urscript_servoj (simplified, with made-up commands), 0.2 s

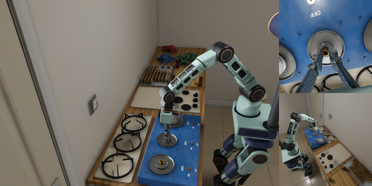R joints -29 36 1 93 0 52 30, 490 261 966, -1 0 -100, 0 100 0, 19. Torso joints 389. Base. Camera 339 1294 1886, 24 -82 -51, -97 -25 -5
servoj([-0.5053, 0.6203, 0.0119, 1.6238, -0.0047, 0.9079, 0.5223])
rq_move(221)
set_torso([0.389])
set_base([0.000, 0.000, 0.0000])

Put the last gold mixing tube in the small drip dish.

servoj([-0.5053, 0.6257, 0.0119, 1.6246, -0.0047, 0.9024, 0.5224])
rq_move(255)
